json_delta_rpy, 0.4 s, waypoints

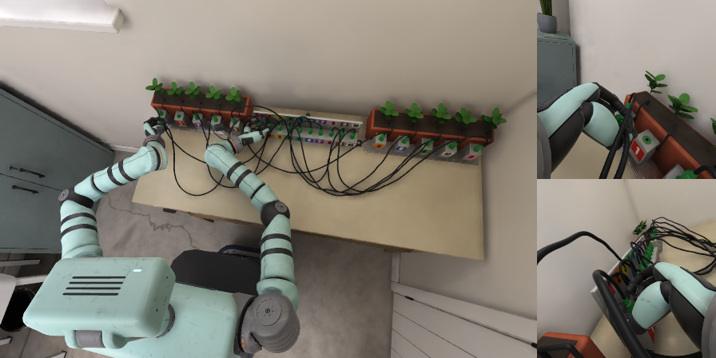R 668 -68 74, 93 -11 -34, -9 -99 8, 9, tips 14 24 90, 15 55 91, 5 36 62. L 611 266 122, 82 -21 -54, -24 -97 2, 0, tips 14 -34 91, 16 -41 92, 5 -38 52. Base. Camera 230 -266 940, 25 15 -96, 17 -98 -10

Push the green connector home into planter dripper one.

{"right": {"position": {"x": -2.6, "y": 0.4, "z": -0.1}, "grip": 0.14, "thumb": {"thumb_x": 0.0, "thumb_y": -0.1, "thumb_z": 0.0}, "index": {"index_x": -1.1, "index_y": 1.0, "index_z": 0.7}, "middle": {"middle_x": -0.3, "middle_y": 0.2, "middle_z": -0.1}}, "left": {"position": {"x": 0.6, "y": -0.1, "z": -0.3}, "rotation": {"roll": 0.0, "pitch": 0.1, "yaw": 0.1}, "thumb": {"thumb_x": 1.0, "thumb_y": -7.0, "thumb_z": -4.0}, "index": {"index_x": 0.9, "index_y": 5.9, "index_z": -4.0}, "middle": {"middle_x": 0.0, "middle_y": 0.2, "middle_z": 1.4}}}
